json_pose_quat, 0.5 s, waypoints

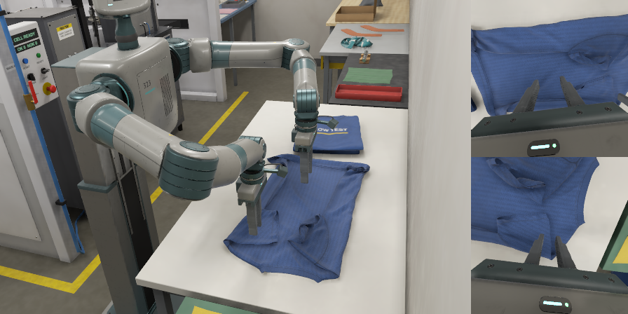R 465 -132 895, 0 0 -100, 1 -100 0, 30. L 565 119 939, 1 -1 -100, 2 -100 1, 55. Base. Camera 803 -1069 1687, -33 81 -49, 94 34 -7
{"right": {"position": [0.465, -0.132, 0.895], "rotation": [0.000, -1.000, -0.005, 0.001], "gripper": 0.030}, "left": {"position": [0.565, 0.119, 0.939], "rotation": [0.004, 1.000, 0.009, 0.005], "gripper": 0.055}, "base": [0.000, 0.000, 0.000]}

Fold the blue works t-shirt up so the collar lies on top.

{"right": {"position": [0.485, -0.099, 0.890], "rotation": [0.001, -1.000, -0.006, 0.001]}, "left": {"position": [0.447, 0.288, 0.915], "rotation": [0.003, 1.000, 0.008, 0.001]}}
